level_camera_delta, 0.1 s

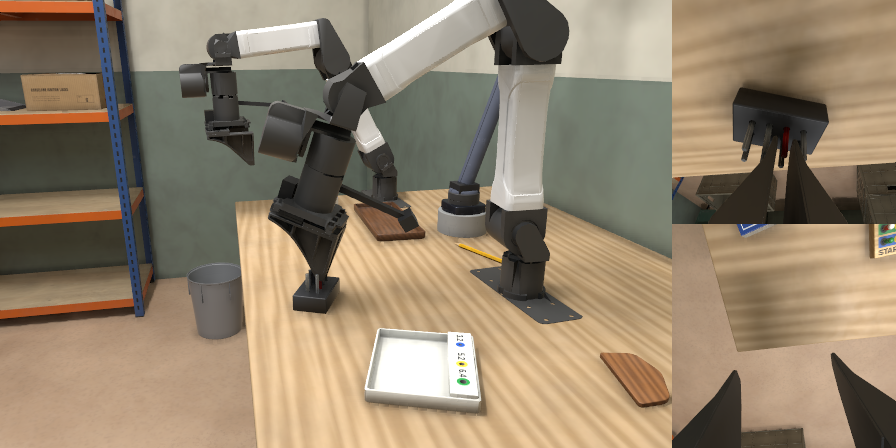R -205 214 1227, 1 100 4, 26 3 -96, 75. L -22 291 706, -32 94 9, -25 1 -97, 12. Camera 342, 0 30 95, 100 1 0

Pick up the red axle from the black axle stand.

R500500500 L500500500500500500488
